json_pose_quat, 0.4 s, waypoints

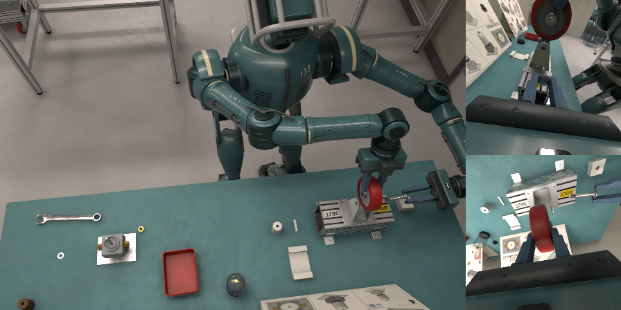R 477 145 267, 33 -5 -94, 14 99 -1, 32. L 503 296 154, -13 -96 -24, -99 14 0, 22. Base. Camera 778 -345 1204, -45 14 -88, 25 97 2
{"right": {"position": [0.477, 0.145, 0.267], "rotation": [0.171, 0.067, 0.983, -0.015], "gripper": 0.032}, "left": {"position": [0.503, 0.296, 0.154], "rotation": [0.464, 0.517, -0.594, 0.407], "gripper": 0.022}, "base": [0.000, 0.000, 0.000]}

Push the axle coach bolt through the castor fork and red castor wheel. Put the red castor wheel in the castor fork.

{"right": {"position": [0.476, 0.152, 0.236], "rotation": [0.174, 0.068, 0.982, -0.011], "gripper": 0.000}, "left": {"position": [0.507, 0.269, 0.160], "rotation": [0.531, 0.465, -0.533, 0.466], "gripper": 0.000}}
